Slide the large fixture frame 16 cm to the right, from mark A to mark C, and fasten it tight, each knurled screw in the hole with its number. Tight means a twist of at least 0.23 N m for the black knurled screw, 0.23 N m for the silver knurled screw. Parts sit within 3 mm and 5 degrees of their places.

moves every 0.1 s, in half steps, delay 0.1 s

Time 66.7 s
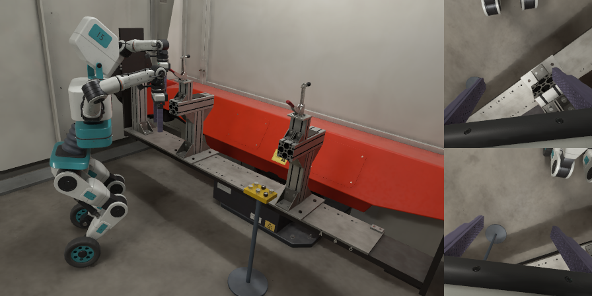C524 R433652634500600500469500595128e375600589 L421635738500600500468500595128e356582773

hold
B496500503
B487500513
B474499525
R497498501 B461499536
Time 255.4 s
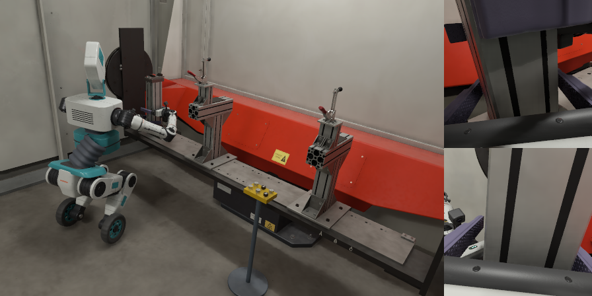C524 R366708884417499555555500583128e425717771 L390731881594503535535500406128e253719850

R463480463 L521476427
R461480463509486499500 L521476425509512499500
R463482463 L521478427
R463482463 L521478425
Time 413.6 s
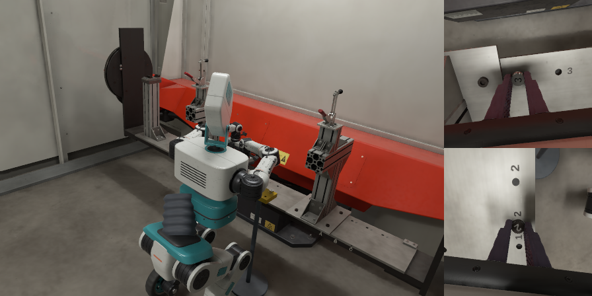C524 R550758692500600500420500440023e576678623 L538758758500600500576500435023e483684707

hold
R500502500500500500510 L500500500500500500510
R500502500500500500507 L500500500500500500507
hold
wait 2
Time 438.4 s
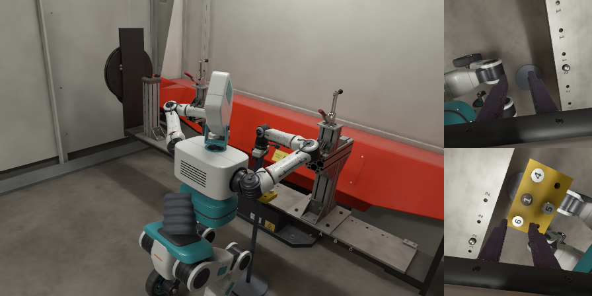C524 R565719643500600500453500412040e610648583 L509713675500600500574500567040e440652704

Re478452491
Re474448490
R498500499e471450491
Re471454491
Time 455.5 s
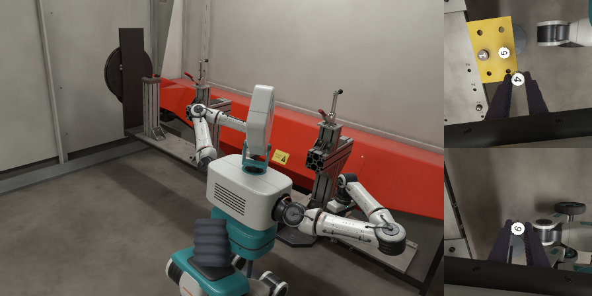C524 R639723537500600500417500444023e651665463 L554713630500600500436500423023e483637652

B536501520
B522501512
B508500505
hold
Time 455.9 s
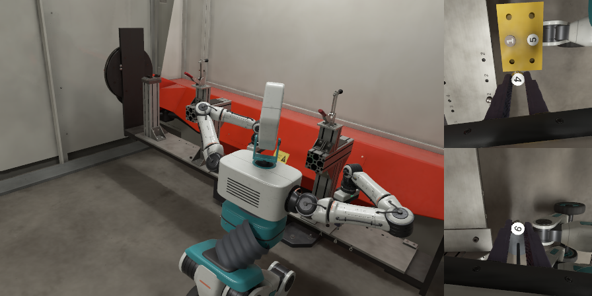C524 R651723556500600500421500438023e667665483 L559713644500600500441500419023e487637661

hold
hold
hold
R502500501500492500500 L501500504500498500500
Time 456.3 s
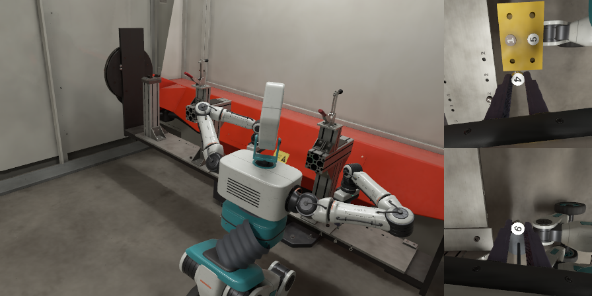C524 R650723556500600500421500438023e667665483 L559713644500600500441500419023e487637661

R506500506500456500500 L507502525500482500500
R512500514500418500500 L513506552500466500500
R520502525501402498500 L517514579500462500500
R526506531501398498500e507480523 L522522597500462500500
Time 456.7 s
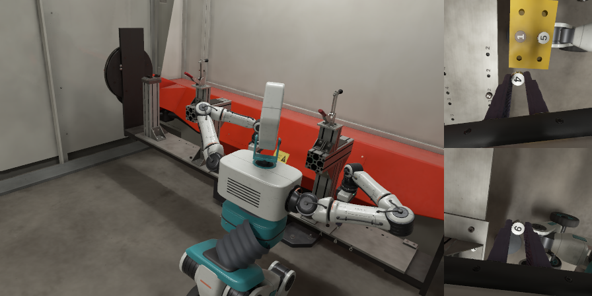C524 R652723558500600500446500416023e668664485 L561714649500600500453500412023e487638661

R531510537501398498500 L524528606503464499500
R534512540501398498500 L526530611503466499500
R535514542501398498500 L526532611503466499500e535526523
R536514545503398499500 L526534611503468499500e538528524
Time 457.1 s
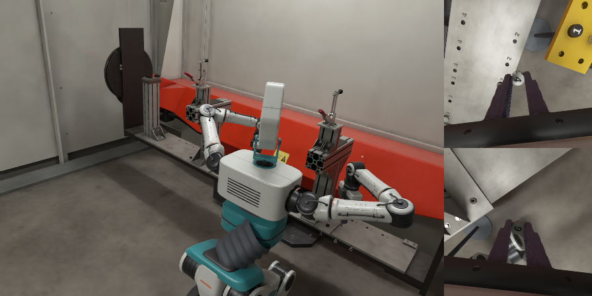C524 R658725566501600500522500402023e670661491 L566720672500600499479499402023e492642666

R538516547503398499500 L527536609503468499500e546524521
R538518547503396499500 L527538609503468499500e552534522
R538518547503396499500 L527540609503466499500e555546525
R539516550503398499500 L526542606503466499500e562544521
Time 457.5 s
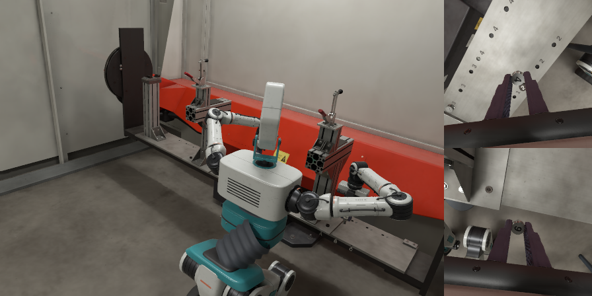C524 R667729576500600501585500447023e673659500 L571728697500600499504499400023e502649671

R539516550503398499500 L524546598503466499500e567538514
R539518550503398499500 L522548584503466499500e566540510
R538516552503398497500 L515542559503470499500e551532505
R538516552503396497500 L510536535503476499500e530526503
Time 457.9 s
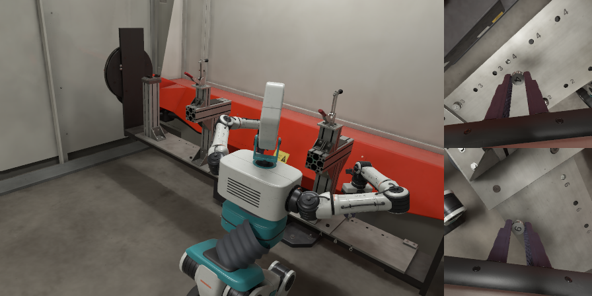C524 R675733587499600503597500523023e675659511 L576738718500600499531499405023e517659675

R537514549501396496500 L505520516503486499500
R537514551501398496500
R537512551501398496500e502508555
R537512549501398496500e499508556
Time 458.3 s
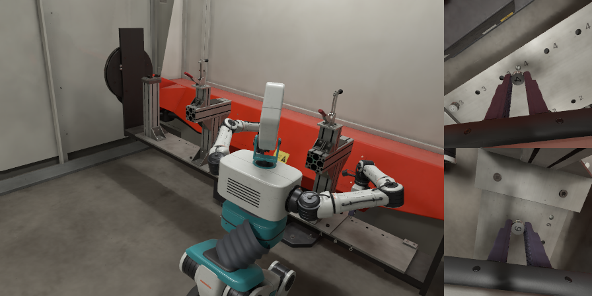C524 R684737599499600503552499585023e676662523 L577743723500600500542500409023e521662675

R535510549501398496500e497512556
R532510546501396496500e496516553
R529510542499396496500e494516555
R528510538499398496500e492516552
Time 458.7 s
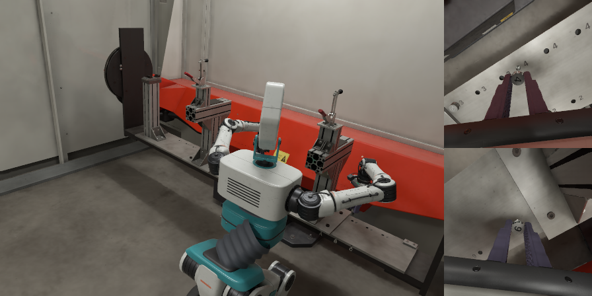C524 R691739610498600502476498597023e676664535 L577743723500600500542500409023e521662675

R522514530499400497500e491516541
R514516521499406497500e493514529
R507512511501442498500
R503502505501480498500
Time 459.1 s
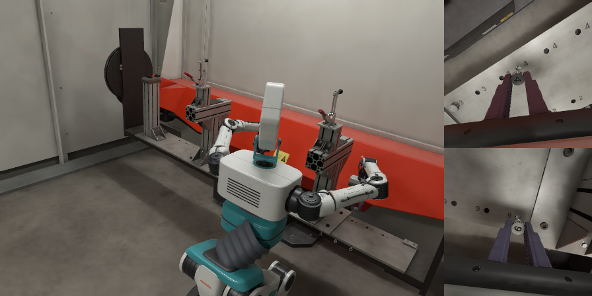C524 R696743617499600500416500554023e674668545 L577743723500600500542500409023e521662675

hold
hold
hold
R501500498
R501502498e501510498 L500502500e503510499
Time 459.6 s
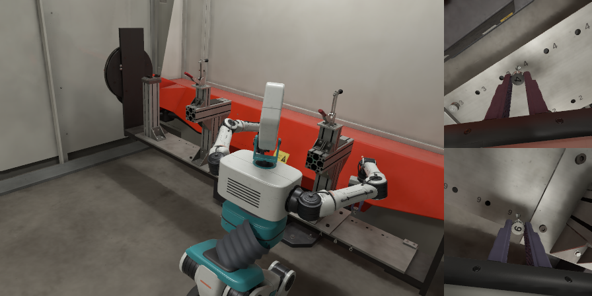C524 R696743617500600500411500546023e674668546 L577743723500600500542500409023e521662675

R499516497 L501514498
R499528497 L501528498
R499530497 L500532500
R501532498 L500532500
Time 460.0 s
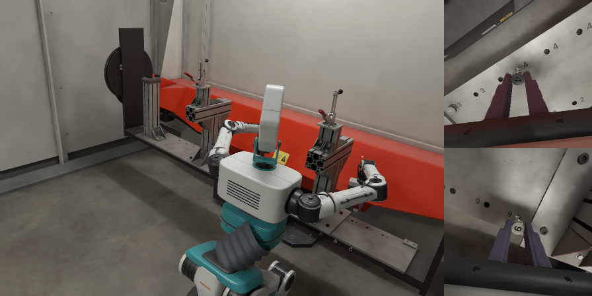C524 R696746617500600500411500546023e674671545 L577746723500600500542500409023e521665675

R500526500 L500524500
R500518500 L500518500
R500514500 L499514502
R500510500 L500508500
